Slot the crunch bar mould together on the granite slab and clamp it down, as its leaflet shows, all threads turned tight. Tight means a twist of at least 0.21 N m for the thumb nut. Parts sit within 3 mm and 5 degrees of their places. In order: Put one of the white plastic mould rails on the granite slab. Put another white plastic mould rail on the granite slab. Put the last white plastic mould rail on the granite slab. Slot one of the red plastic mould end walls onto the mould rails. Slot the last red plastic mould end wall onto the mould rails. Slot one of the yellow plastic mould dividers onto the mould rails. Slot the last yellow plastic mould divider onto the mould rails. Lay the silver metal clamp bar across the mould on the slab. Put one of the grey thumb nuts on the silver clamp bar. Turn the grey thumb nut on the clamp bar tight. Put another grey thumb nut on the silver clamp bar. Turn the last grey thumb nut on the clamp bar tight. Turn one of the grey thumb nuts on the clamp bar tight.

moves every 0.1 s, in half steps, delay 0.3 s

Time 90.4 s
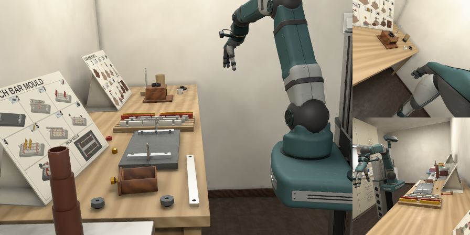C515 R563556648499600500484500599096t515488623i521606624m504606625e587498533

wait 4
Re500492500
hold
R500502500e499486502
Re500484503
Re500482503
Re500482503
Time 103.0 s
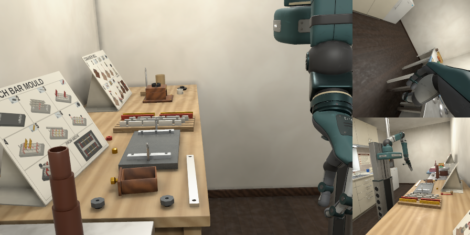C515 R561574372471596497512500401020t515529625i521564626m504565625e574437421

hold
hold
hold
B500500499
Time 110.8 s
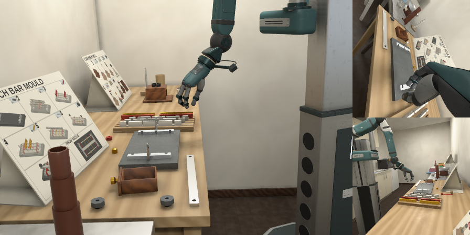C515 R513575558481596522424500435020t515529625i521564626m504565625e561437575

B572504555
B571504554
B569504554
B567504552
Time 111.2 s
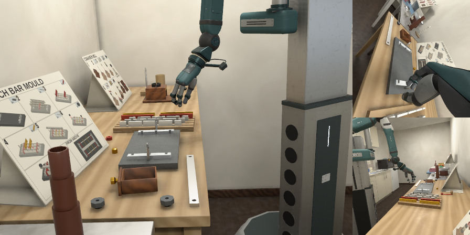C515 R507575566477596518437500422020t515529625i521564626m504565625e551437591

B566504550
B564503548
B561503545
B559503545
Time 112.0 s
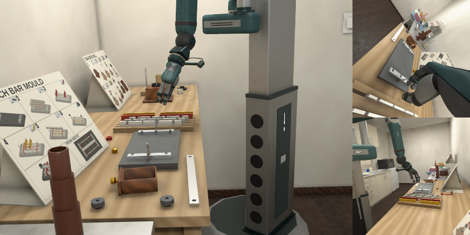C515 R492575577473596510465500406020t515529625i521564626m504565625e526437614

R500500500 B543502531
B540501528
B536501524
R499498502 B532501522
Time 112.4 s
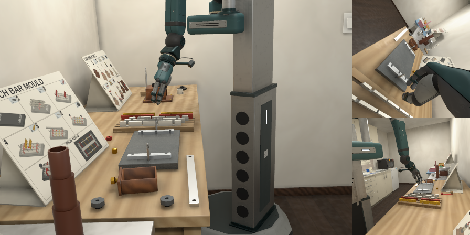C515 R485575580472596507477500403020t515529625i521564626m504565625e515437621

B528501519
B524501516
R500500500 B520500512
B517500509
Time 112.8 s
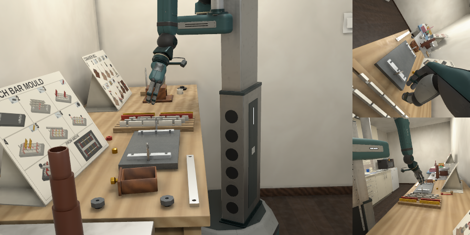C515 R480574581471596504486500401020t515529625i521564626m504565625e506437625

B513500508
B508500506
B503500504
hold
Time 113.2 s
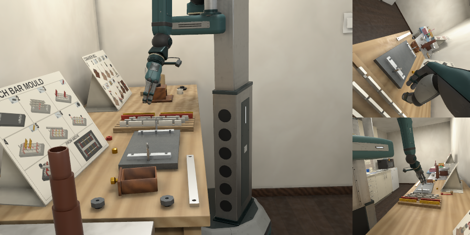C515 R477574582471596503490500401020t515529625i521564626m504565625e500437627

hold
hold
hold
hold
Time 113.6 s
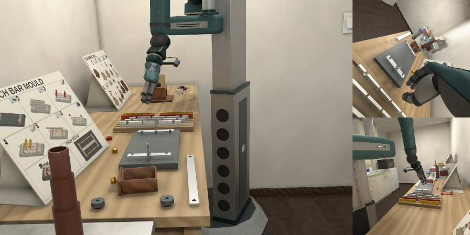C515 R476574582471596503491500400020t515529625i521564626m504565625e499437627

hold
hold
hold
R505514507
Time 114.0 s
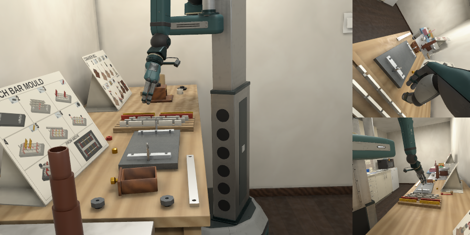C515 R476574582471596503491500400020t515529625i521564626m504565625e499437627

R507530514
R507550514
R506560511
R505552507
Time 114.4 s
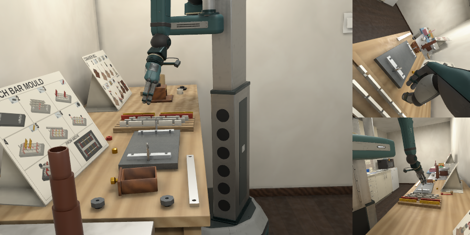C515 R476576583471596503491500400020t515529625i521564626m504565625e499438627

R503534503
R502518501
hold
hold
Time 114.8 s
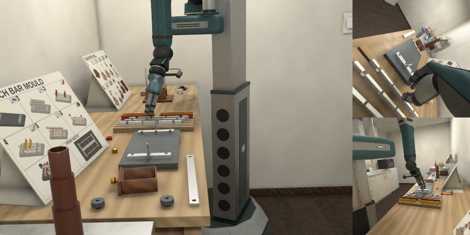C515 R477587585471596503491500400020t515529625i521564626m504565625e497448623

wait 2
R499506502
R499516502
R499526502
R499532502
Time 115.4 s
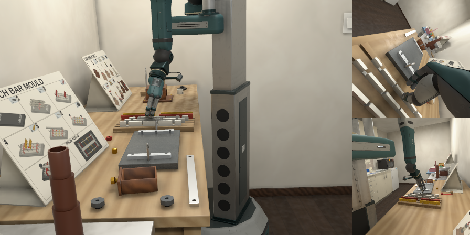C515 R478589585471596503491500400020t515529625i521564626m504565625e497450623

R500530500
R502522501
R500510500
R502504501
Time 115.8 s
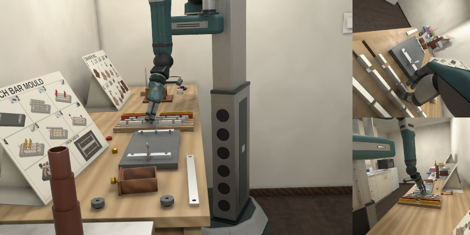C515 R477595585471596503491500400020t515529625i521564626m504565625e496455622

Ri500501500
hold
R500502503500500500500t500506500i500495500m500495500
Ri500496500
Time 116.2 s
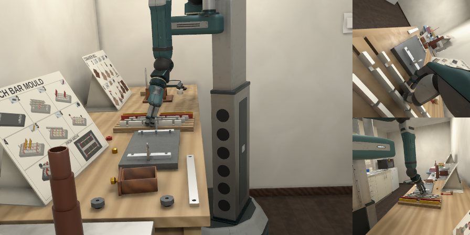C515 R477597585471596502491500400020t515529625i521563625m504565625e496458621

Rt500506500i500495500m500495500
Rt500506500i500494500m500495500
Rt500505500m500495500
Rt500505500i500493500m500495500
Rt500500499i500492499m500495500
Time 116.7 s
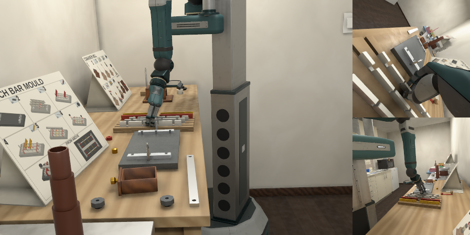C515 R477597585471596502491499400011t515535625i521560626m504560625e496458621

Rt501506498i500496498m500498499
Rt501515495i500493497m500497498
Rt502523491i499490495m500496497
Rt502523491i499488495m500494497
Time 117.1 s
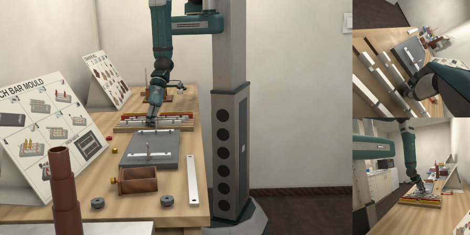C515 R477597585471596502491499400003t515537625i521555626m504556626e496458621

Ri499486494m501493496
Rm501492496
hold
hold
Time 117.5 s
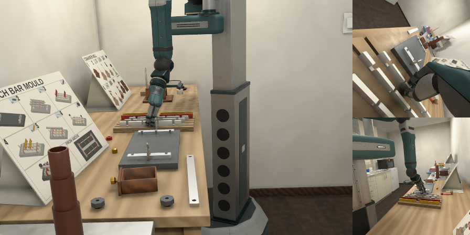C515 R477597585471596502491500400001t515540624i520555625m504556625e496458621

R500498500
R500490500
R499472502t502518493i500489495m500494497
R499454502t502515495i500491497m500495498
R500432500
R498418496t502516494i499490496m500494497
